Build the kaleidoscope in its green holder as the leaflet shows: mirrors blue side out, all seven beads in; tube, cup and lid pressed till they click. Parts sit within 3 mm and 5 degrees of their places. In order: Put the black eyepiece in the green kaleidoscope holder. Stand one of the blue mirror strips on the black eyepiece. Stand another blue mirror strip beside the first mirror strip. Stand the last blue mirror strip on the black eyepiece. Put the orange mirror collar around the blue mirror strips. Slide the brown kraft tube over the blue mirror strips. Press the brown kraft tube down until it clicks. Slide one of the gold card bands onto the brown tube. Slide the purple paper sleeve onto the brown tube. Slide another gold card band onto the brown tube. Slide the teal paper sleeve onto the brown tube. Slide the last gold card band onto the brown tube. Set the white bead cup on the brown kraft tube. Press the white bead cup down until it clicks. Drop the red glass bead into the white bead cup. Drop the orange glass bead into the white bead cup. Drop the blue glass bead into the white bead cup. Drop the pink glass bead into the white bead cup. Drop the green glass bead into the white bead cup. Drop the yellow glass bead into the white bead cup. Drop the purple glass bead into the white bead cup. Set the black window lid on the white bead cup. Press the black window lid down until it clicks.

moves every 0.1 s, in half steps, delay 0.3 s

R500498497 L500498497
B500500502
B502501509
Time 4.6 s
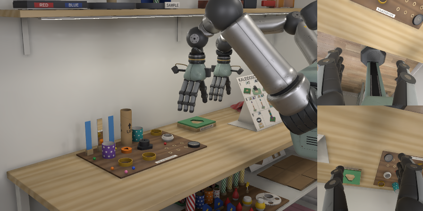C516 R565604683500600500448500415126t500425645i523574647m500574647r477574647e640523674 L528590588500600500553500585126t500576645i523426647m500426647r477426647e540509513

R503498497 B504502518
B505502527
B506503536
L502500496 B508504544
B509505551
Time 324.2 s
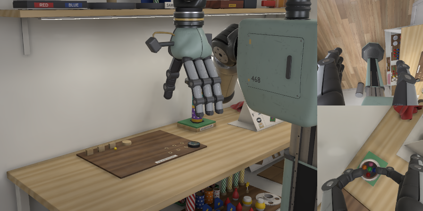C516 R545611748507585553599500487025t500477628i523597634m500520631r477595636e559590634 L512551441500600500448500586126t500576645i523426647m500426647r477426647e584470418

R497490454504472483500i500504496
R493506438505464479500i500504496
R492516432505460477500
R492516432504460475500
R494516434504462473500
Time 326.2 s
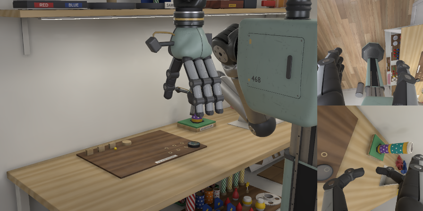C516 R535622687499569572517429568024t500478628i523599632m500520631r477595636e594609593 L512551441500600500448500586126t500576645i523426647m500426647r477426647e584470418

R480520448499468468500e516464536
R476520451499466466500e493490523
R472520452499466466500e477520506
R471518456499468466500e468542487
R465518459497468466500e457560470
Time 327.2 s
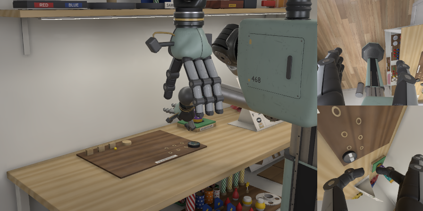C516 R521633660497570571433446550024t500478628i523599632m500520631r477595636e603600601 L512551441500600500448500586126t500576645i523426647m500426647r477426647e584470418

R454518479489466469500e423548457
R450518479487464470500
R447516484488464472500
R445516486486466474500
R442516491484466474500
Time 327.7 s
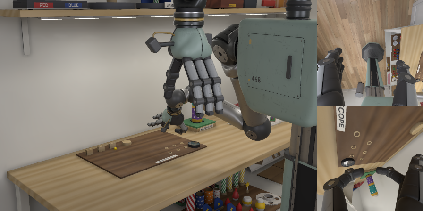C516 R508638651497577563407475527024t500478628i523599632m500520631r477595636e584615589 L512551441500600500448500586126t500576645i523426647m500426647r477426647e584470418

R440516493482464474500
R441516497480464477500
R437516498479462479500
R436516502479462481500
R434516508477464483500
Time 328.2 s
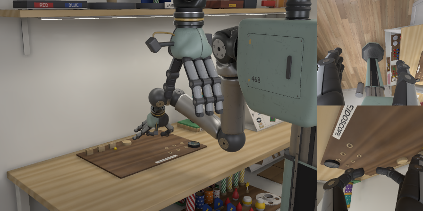C516 R491644648499587550400501495024t500478628i523599632m500520631r477595636e559622581 L512551441500600500448500586126t500576645i523426647m500426647r477426647e584470418

R431516511476464486500
R431516509476464486500
R429516511474464488500
R429516513472462490500
R429518513472462492500
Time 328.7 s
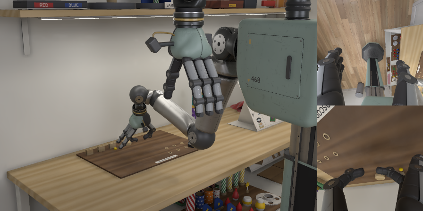C516 R472650648501596529410513459024t500478628i523599632m500520631r477595636e532619582 L512551441500600500448500586126t500576645i523426647m500426647r477426647e585470418

R429518511473464494500
R441514509477470497500
R458508506482478499500
R480504503490488502500
R496498501498496502500
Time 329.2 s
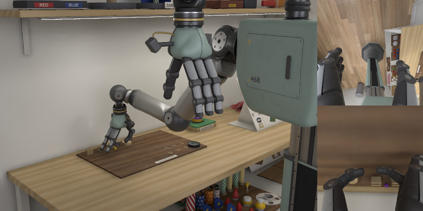C516 R452655651505600503431506428024t500478628i523599632m500520631r477595636e512605596 L512551441500600500448500586126t500576645i523426647m500426647r477426647e585470418

R504498497
hold
hold
hold
R507506495
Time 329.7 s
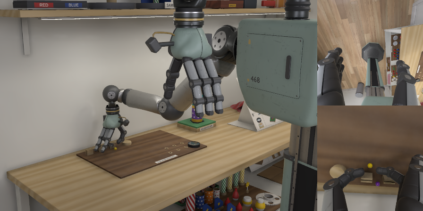C516 R446657651505600496440500420024t500478628i523599632m500520631r477595636e508599603 L512551441500600500448500586126t500576645i523426647m500426647r477426647e585470418

R511516490
R507518493
R502516500
R497516505
R497514505r500505496
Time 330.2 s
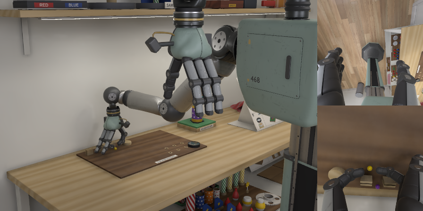C516 R447659650505600496439500420024t500478628i523599632m500520631r477595636e509600602 L512551442500600500448500586126t500576645i523426647m500426647r477426647e585470418

R498508502r500505496
Rr500504496
Rr500503497
Rr500504496
R504502497t500500501
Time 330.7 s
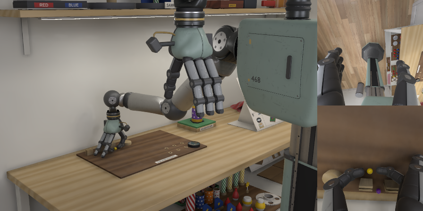C516 R446663651504600495439499420024t500478628i523599632m500520631r477599632e510599605 L512551441500600500448500586126t500576645i523426647m500426647r477426647e585470418

hold
Rt500501501i500504497m500499501r500503497
Rt500505501m500496501r500501499
hold
Rm500495500
Rt500504500m500495500
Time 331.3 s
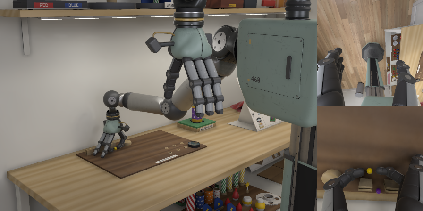C516 R446663651505600496439499421023t500478629i523599632m500520630r477602630e510599606 L512551441500600500448500586126t500576645i523426647m500426647r477426647e585470418

Rm500495500
Rt500503500m500495500
Rt500503500m500497500
Rt500504500
Rt500500499m500498499
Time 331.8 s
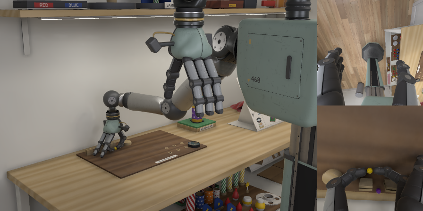C516 R446663651505600496439500421013t500483629i523603629m500514631r477601630e510599606 L512551441500600500448500586126t500576645i523426647m500426647r477426647e585470418

Rt500501498i500497502m500495497r500499501
Rt500502498i500494505m500493497r500495504
Ri500494505m500494497r500492507
Rt500503499i500494505m500495498r500492506
R504498497t500504499i500494505r500494505
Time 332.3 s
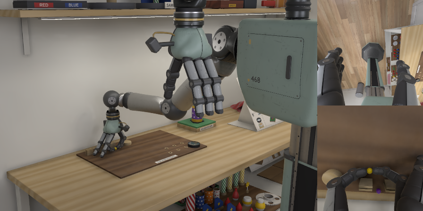C516 R446663651505600496439499421010t500484628i523602630m500512630r477601630e510599606 L512551441500600500448500586126t500576645i523426647m500426647r477426647e585470418

R506490497i500494505r500494505
R506478497i500494505m500495498r500494505e490494498
R506472497i500493505r500494505e487494494
R506470499m500494497r500493505
R506482497
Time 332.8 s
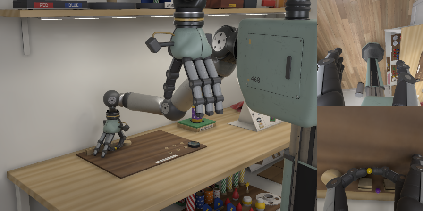C516 R446662651504600495439499421008t500484628i523595635m500511630r477598633e510599605 L512551441500600500448500586126t500576645i523426647m500426647r477426647e585470418

hold
R502496500i500498501r500497502
hold
hold
Ri500497502
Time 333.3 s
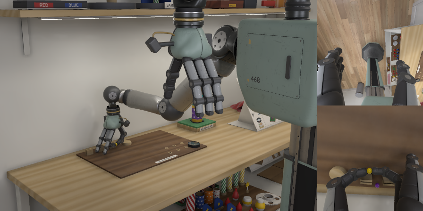C516 R446657651505600496439500420008t500485629i523589640m500511630r477590640e507599603 L512551441500600500448500586126t500576645i523426647m500426647r477426647e585470418

R506496497500502500500
R515494490506510501500
R528492482513522504500
R539490476517534505500i500501499
R548488472521540507500
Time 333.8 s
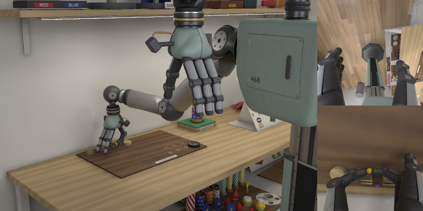C516 R447657650505600496438500422008t500485629i523585642m500511630r477588641e507599603 L512551442500600500448500586126t500576645i523426647m500426647r477426647e585470418

R550486470522542509500
R548486472520542511500i500498501
R547486479518542513500
R546488483518542513500
R546488485517542516500
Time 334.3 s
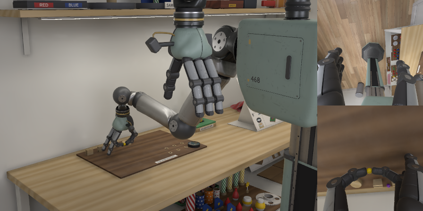C516 R458654644500599513415507448008t500485629i523585642m500511630r477588641e517612587 L512551441500600500448500586126t500576645i523426647m500426647r477426647e585470418

R546486485515542516500
R547484491515542518500i500498501
R546484495513542518500
R546484497511542521500
R544484499511542521500e566502508
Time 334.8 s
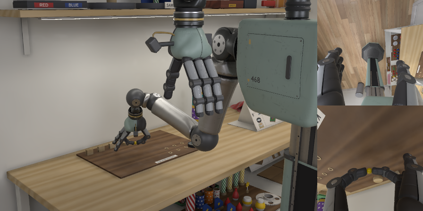C516 R470651640496595531401500487008t500485629i523583643m500511630r477588641e537620579 L512551441500600500448500586126t500576645i523426647m500426647r477426647e585470418

R543484504509542521500e563498513
R546484509510542523500e563496517
R545484513508542523500e564494519
R543482516508540523500e560490519
R543480518506540525500
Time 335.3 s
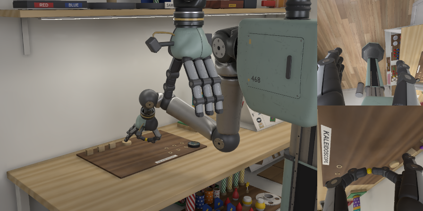C516 R482647641493590544406480526008t500485629i523582644m500511630r477588641e556622581 L512551441500600500448500586126t500576645i523426647m500426647r477426647e584470418

R542480522506540525500
R541480528504540526500
R541480532504540526500
R542480534502540526500
R538478537502538526500
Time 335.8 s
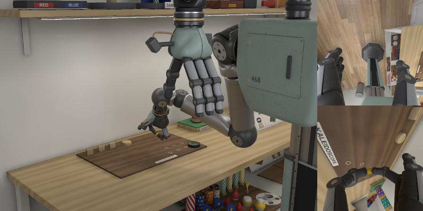C516 R493642647492585553429458557008t500485629i523582644m500511630r477588641e573619586 L512551441500600500448500586126t500576645i523426647m500426647r477426647e584470418

R539476543502538526500
R540476547500540526500
R538476549500540526500
R534476553500538526500
R535474559498538525500
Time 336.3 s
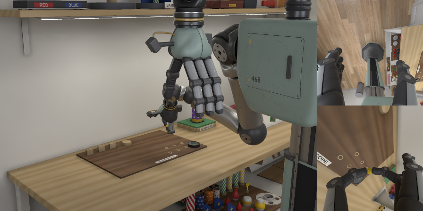C516 R504636657492582557468443576008t500485629i523582644m500511630r477588641e581617586 L512551441500600500448500586126t500576645i523426647m500426647r477426647e584470418

R536474563498540525500
R534474566498540525500
R535472568498540525500
R535472571498540525500
R536470573498542525500
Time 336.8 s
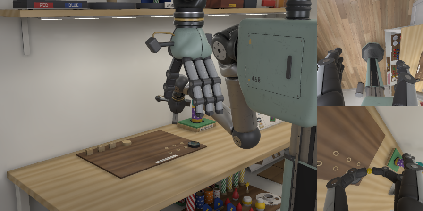C516 R513630673494581558513443581008t500485629i523582644m500511630r477588641e575619583 L512551441500600500448500586126t500576645i523426647m500426647r477426647e584470418

R536470575496542525500
R536472573498542525500
R536472573498542525500
R536470573497542523500
R533470572499542522500
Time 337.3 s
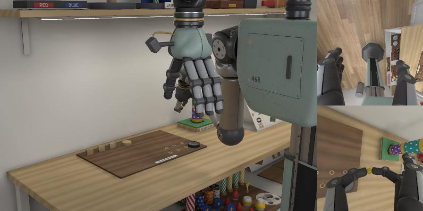C516 R522623693497582557555454569008t500485629i523582644m500511630r477588641e562619591 L512551441500600500448500586126t500576645i523426647m500426647r477426647e584470418

R536470573499542522500
R536470573500542524500
R534470574500542524500
R534472574499542522500
R536472573499542522500
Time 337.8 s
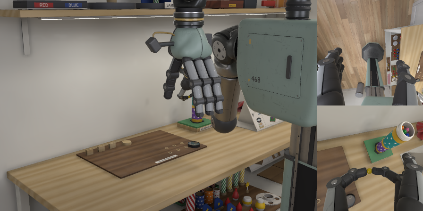C516 R532615714502584555587472541008t500485629i523582644m500511630r477588641e558613607 L512551441500600500448500586126t500576645i523426647m500426647r477426647e584470418

R535472571501542522500
R533474570501542522500
R526490553500532516500
R520504537502522512500
R511506519503512506500
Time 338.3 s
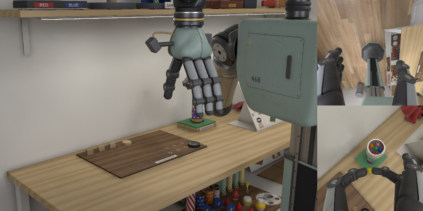C516 R541608734505585553600493502008t500485629i523582644m500511630r477588641e556601624 L512551442500600500448500586126t500576645i523426647m500426647r477426647e584470418

hold
hold
hold
hold
hold
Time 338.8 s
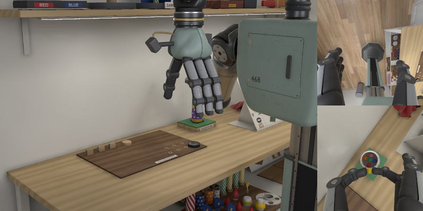C516 R544609741507585553599500487008t500485629i523582644m500511630r477588641e555595630 L512551441500600500448500586126t500576645i523426647m500426647r477426647e584470418

hold
hold
R504500499
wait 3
R500502510
R495506523
R494506527
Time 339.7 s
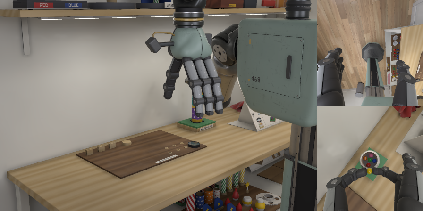C516 R544609741507585553599500488008t500485629i523582644m500511630r477588641e555595630 L512551441500600500448500586126t500576645i523426647m500426647r477426647e584470418

R496506525e498482516
R498502514
R503498504
hold
hold
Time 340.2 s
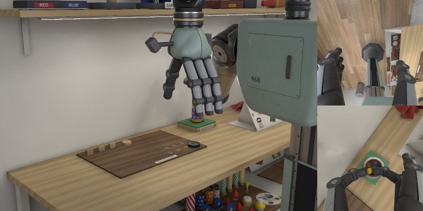C516 R542611747507585553599500487008t500485629i523582644m500511630r477588641e554592633 L512551442500600500448500586126t500576645i523426647m500426647r477426647e584470418

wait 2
Rt500502499m500497498
Rt500501500m500499500
Rt500499500m500501500
hold
Rt500498500m500501500
hold
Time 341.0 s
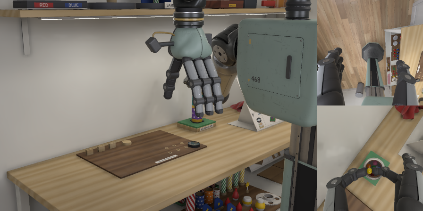C516 R542611747507585553599500488009t500485629i523582644m500511630r477588641e554591633 L512551441500600500448500586126t500576645i523426647m500426647r477426647e584470418

Rt500494500i500501499m500505500r500501499
Rt500494500i500511493m500508500r500508494
Ri500516490m500507500r500511492
Rt500499500i500513491r500510492
Ri500511492r500508493
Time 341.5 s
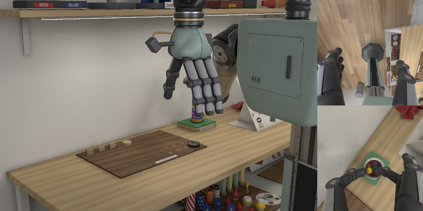C516 R542611747507585553599500488013t500482629i523581644m500513631r477587641e554591633 L512551441500600500448500586126t500576645i523426647m500426647r477426647e584470418

Ri500507494r500505495
R503494491500496498500i500506495r500504496
R501486480501488494500r500503498
R500494464502478488500i500503497
R500514445503466481500
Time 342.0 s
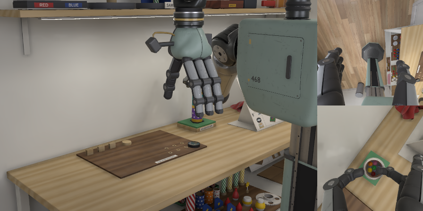C516 R542611747507585553599500488024t500478629i523600631m500520631r477600631e554591633 L512551441500600500448500586126t500576645i523426647m500426647r477426647e584470418

R498530434503460479500
R497534430505456477500
R498534432504456475500
R498534432504458475500
R498532434505460477500i500504497
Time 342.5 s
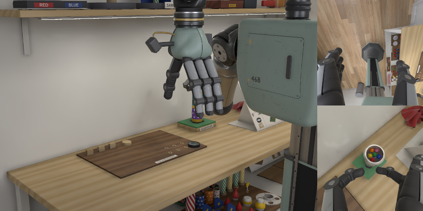C516 R541613736505583556598487512024t500479629i523600631m500520631r477603629e557602623 L512551441500600500448500586126t500576645i523426647m500426647r477426647e584470418

R500536431506460475500
R498534434506460475500i500502498
R498534434506460475500
R498534432506460473500
R498534434506462473500
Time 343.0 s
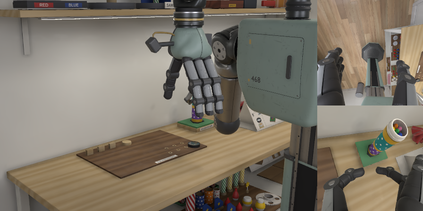C516 R540622717501579561580463547024t500479629i523602630m500520631r477603629e561614604 L512551441500600500448500586126t500576645i523426647m500426647r477426647e584470418

R496534436506462473500e562504444
R495532438506462473500e580492451
R493528440506462473500e592478466
R491528441506462473500e600466479
R490528445506464473500e600456495
